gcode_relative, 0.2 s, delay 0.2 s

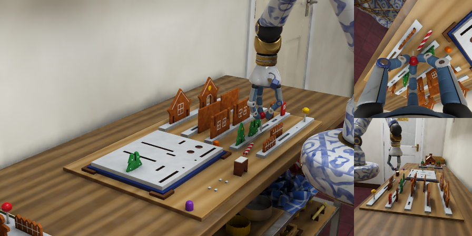R 340 -157 901, 0 1 -100, 98 -20 0, 16, tips 0 -15 146, 16 9 146, -12 7 145. Camera 314 1274 1397, 18 -92 -34, -98 -20 1

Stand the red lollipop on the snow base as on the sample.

G91 G1 X25.2 Y39.6 Z-3.7 A0.0 B0.0 C2.5 S0.7
